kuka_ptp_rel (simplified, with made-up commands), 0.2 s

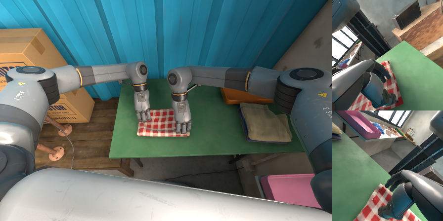R joints 74 28 -94 71 -72 90 37, 425 -26 57, 6 2 -100, -96 -28 -7, 53, tips 17 12 124, 27 82 125, 6 82 125, -16 82 121. L joints 59 49 -84 67 -67 88 41, 458 180 26, -2 -1 -100, 95 30 -2, 41, tips 17 -18 123, 26 -75 124, 6 -75 124, -15 -76 121. Torso joints 699. Base. Head 8 58. Camera 119 10 640, 52 7 -85, 14 -99 0

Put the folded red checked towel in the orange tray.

R: PTP_REL {A1 -0.43, A2 0.67, A3 -0.54, A4 3.01, A5 -0.42, A6 -0.35, A7 1.48}
R: GRIP(53.8)
L: PTP_REL {A1 -0.37, A2 -0.65, A3 -0.19, A4 -1.01, A5 -0.17, A6 -0.30, A7 -0.56}
L: GRIP(40.7)
